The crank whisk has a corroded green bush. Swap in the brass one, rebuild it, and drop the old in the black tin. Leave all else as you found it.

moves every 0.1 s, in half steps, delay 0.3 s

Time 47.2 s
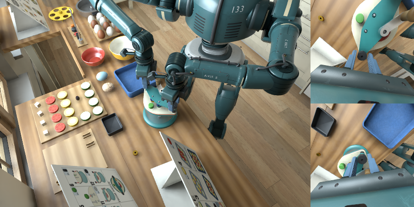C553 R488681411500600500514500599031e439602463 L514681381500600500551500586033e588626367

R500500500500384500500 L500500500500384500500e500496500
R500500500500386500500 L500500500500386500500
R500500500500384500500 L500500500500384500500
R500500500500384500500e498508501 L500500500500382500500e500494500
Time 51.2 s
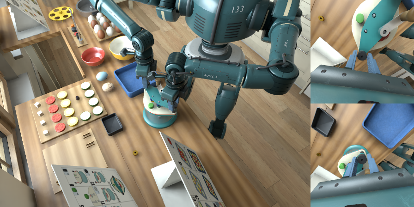C553 R488681411500600499518500598028e439602463 L514680381500600500554500584027e588625367

R500500500500382500496 L500500500500382500500
R500500500500382500500e497506500 L500500500500382500500
R500500500500384500500 L500500500500384500500
R500500500500384500500 L500500500499384498500e498492501
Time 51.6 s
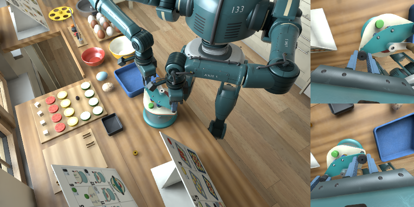C553 R488681411501600500447500585027e438603463 L514680381499600500483500599027e588624367

R500500500500384500500 L501500502500384497500
R500500500500392500500e497502503 L500500503500392500500
R500500500500430500500 L500500503500430500500
R500500500500472500500 L498500501500474500500
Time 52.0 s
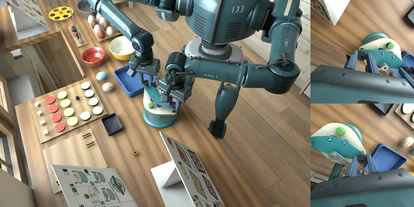C553 R488681411500600500402500518027e438605463 L514680381500600500416500553027e588624367

hold
hold
R500500500500548500515 L500500503500546500514
R500500500500594500509 L500500503501594502509e500498500
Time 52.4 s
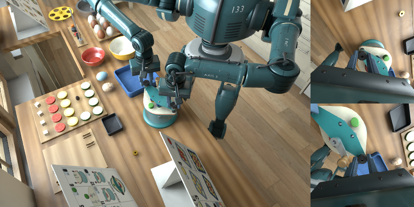C553 R488681411500600500403500476027e438605463 L514680381500600500401500515027e588624367

R498500501500616500500e503494500 L498500501501618502500
R500500500500614500500 L500500497500616500500
R501500502500616500500 L502500499500616500500
R501502502500616500500e504490499 L501502502500616500500
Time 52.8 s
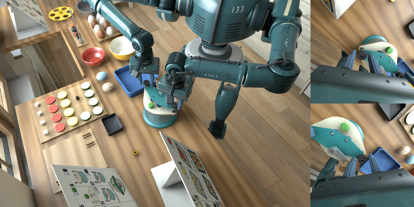C553 R488681411500600500402500518036e438605463 L514680381499600500416499554035e588624367

R500502500500618500500 L500502500500616500500
R500500500500614500500 L500500500500614500500
R498500501500616500500e504490499 L500500500500616500500e500498500
R498500501500600500487 L500500500500600500488
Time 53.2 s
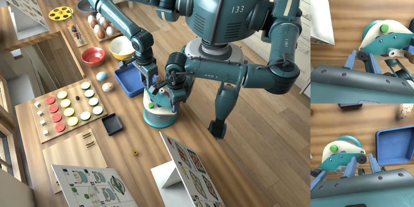C553 R488681411501600500439500579036e438604464 L514680381500600500474500597036e588624367

R500500500500522500500 L500500500500522500500
R500500500500440500500 L500500500500440500500
R500500500501394502500e496508501 L500500500500394500500e500496500
R501500502500384500500 L500500500500384500500
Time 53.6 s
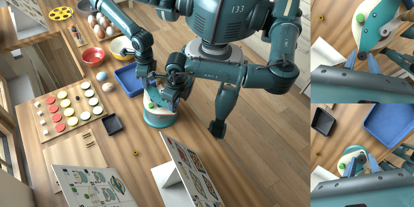C553 R488681411500600500517500598031e439602464 L514681381500600500553500584029e588625367

R501500502500384500500e500506497 L500500500500382500496
R501500502500384500500 L501500502500382500500
R501500502500382500500 L501500502499384498500
R500500503500384500500e498504501 L501500502499386498500e500494503
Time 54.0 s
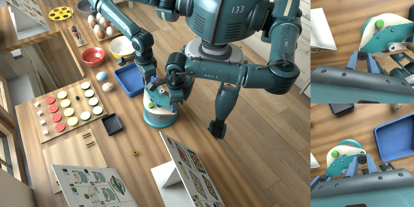C553 R488681411500600500448501585026e438604464 L514681381500600500484500599027e588625367

R500500503500384500500 L501500502500384500500
R500500503501398502510 L501500502500398500514
R500500503501476502500 L501500502502476499509
R500500503500560500500e503494500 L500500500500560500500e500498500
